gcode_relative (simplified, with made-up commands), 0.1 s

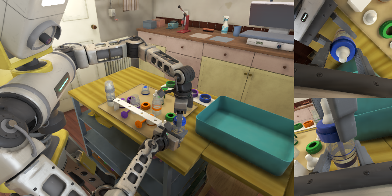R 511 103 53, 71 67 -19, 69 -73 0, 50. L 507 99 112, 0 0 -100, 31 95 0, 55. Base. Camera 337 -503 603, 4 85 -53, 100 -6 -2

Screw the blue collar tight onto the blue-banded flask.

T1 G91 G1 X0.0 Y0.0 Z0.0 A0.0 B0.0 C0.0 S40.4
T2 G91 G1 X0.0 Y0.0 Z0.0 A0.1 B-0.1 C-7.0 S45.4
